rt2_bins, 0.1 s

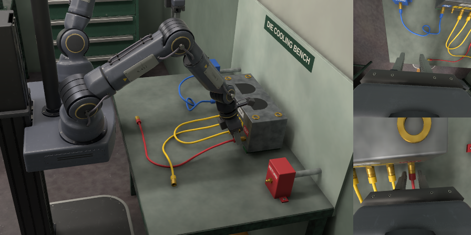R 621 -144 56, 34 0 -94, -1 -100 0, 29. L 484 299 347, 0 0 -100, 0 -100 0, 40. Base. Camera 42 -1366 1034, 22 80 -56, 97 -25 3

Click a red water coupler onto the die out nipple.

0 128 128 128 128 128 128 172 128 128 128 128 128 128 163 128 128 128
